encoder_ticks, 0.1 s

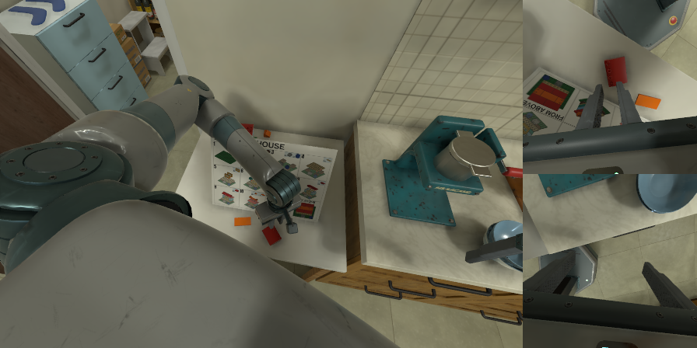R joints 122 64 -137 130 89 -68 61, 443 -361 310, 0 0 -100, 0 -100 0, 128. L joints 62 35 -109 131 48 -82 -15, 341 136 87, 0 2 -100, -88 48 0, 25. Torso joints 830. Base. Head 34 58. Camera 112 37 800, 43 30 -85, 56 -83 0
3439,2780,493,3532,3063,1269,2741,128,2750,2443,804,3538,2599,1116,1876,25,830,0,0,2048,2436,2710

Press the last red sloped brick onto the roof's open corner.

3438,2780,493,3532,3062,1270,2741,128,2704,2426,792,3495,2551,1142,1884,25,830,0,0,2048,2436,2710
